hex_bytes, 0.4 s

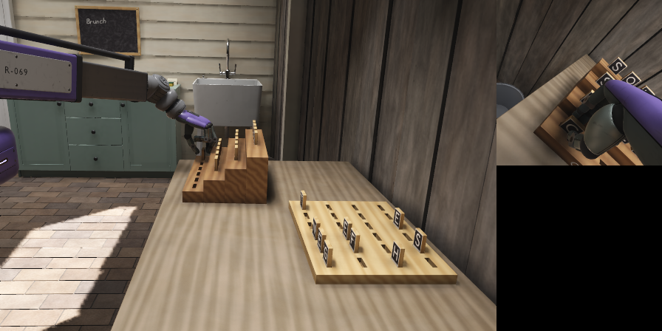R -133 319 1227, 13 99 1, 98 -13 16, 19, tips 13 30 122, 21 64 123, 4 64 123, -9 31 78, -18 32 70. Base. Camera 382, 1 29 96, 100 -3 0

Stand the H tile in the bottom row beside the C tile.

7F5837687800800800C8481F8087FC82881D80482680B801800800800800800800800800800
